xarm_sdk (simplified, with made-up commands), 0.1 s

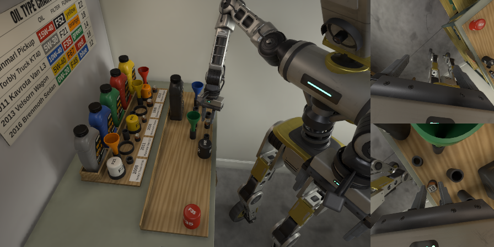R 192 -371 57, 15 11 -98, 57 -82 -1, 31. L 333 216 354, 0 0 -100, 0 -100 0, 110. Base. Camera 690 278 812, -36 -62 -69, -86 50 0
right.set_servo_cartesian([192.4, -370.8, 57.2, -179.7, -10.5, 34.9])
right.set_gripper_position(236)
left.set_servo_cartesian([333.0, 216.3, 353.6, 180.0, 0.0, 0.0])
left.set_gripper_position(850)
base.move(0.0, 0.0, 0.0)

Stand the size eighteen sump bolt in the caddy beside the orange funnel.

right.set_servo_cartesian([190.5, -370.9, 54.7, -179.7, -10.5, 40.2])
right.set_gripper_position(290)
left.set_servo_cartesian([333.0, 216.2, 354.1, 180.0, 0.0, 0.0])
base.move(-0.1, 0.0, 0.0)
